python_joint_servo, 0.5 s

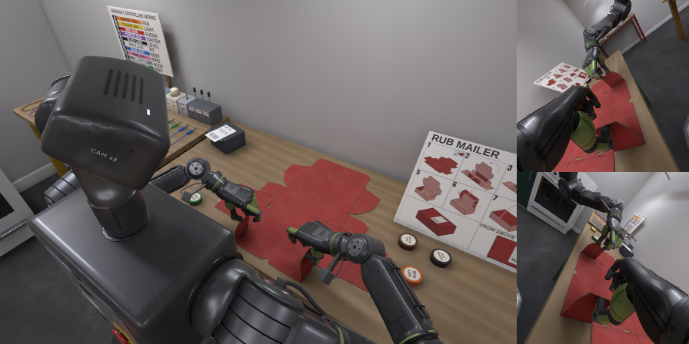R joints 30 55 -50 116 95 -44 -47, 369 -95 71, 7 34 -94, 17 92 35, 24, tips 16 21 105, 16 76 108, 6 43 74, -10 40 66, -21 39 59. L joints 15 38 -24 115 83 -66 -47, 371 86 74, 6 -35 -94, -15 92 -35, 24, tips 16 -21 105, 16 -76 107, 6 -43 74, -10 -40 66, -21 -39 59. Torso joints 426. Base. Camera -102 -349 797, 60 49 -64, 59 -80 -6
right.servo_j([0.521, 0.961, -0.867, 2.028, 1.651, -0.774, -0.812])
right.gripper.move(0.024)
right.move_thumb(0.016, 0.021, 0.105)
right.move_index(0.016, 0.076, 0.108)
right.move_middle(0.006, 0.043, 0.074)
right.move_ring(-0.010, 0.040, 0.066)
right.move_little(-0.021, 0.039, 0.059)
left.servo_j([0.254, 0.664, -0.427, 2.015, 1.454, -1.153, -0.817])
left.gripper.move(0.024)
left.move_thumb(0.016, -0.021, 0.105)
left.move_index(0.016, -0.076, 0.107)
left.move_middle(0.006, -0.043, 0.074)
left.move_ring(-0.010, -0.040, 0.066)
left.move_little(-0.021, -0.039, 0.059)
torso.move(0.426)
base.move(0.000, 0.000, 0.000)

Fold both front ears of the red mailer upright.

right.servo_j([0.356, 0.819, -0.827, 1.886, 1.815, -0.668, -1.154])
right.gripper.move(0.028)
right.move_thumb(0.016, 0.017, 0.107)
right.move_middle(0.007, 0.043, 0.074)
right.move_ring(-0.010, 0.040, 0.065)
right.move_little(-0.021, 0.039, 0.060)
left.servo_j([0.142, 0.540, -0.433, 1.871, 1.551, -1.023, -1.097])
left.gripper.move(0.029)
left.move_thumb(0.016, -0.016, 0.107)
left.move_index(0.016, -0.077, 0.107)
left.move_ring(-0.010, -0.040, 0.065)
left.move_little(-0.021, -0.039, 0.060)
